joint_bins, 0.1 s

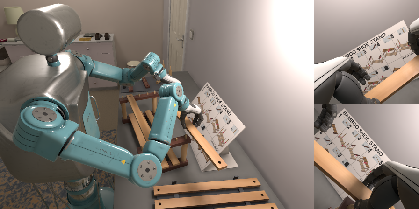R joints 63 17 -48 100 30 -97 43, 551 -74 247, 0 0 -100, 99 15 0, 31, tips 15 24 124, 22 70 125, 5 70 125. L joints 62 22 -44 112 31 -106 64, 525 98 281, 2 -17 -99, -99 -15 0, 46, tips 15 -16 124, 21 -78 125, 4 -77 126. Torso joints 334. Base. Camera 287 -654 767, 17 82 -55, 98 -20 0

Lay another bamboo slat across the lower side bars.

128 128 128 129 128 128 128 43 128 128 128 128 128 128 128 128 128 128 128 128 129 128 127 128 122 128 128 128 128 128 128 128 128 128 128 113 147 128
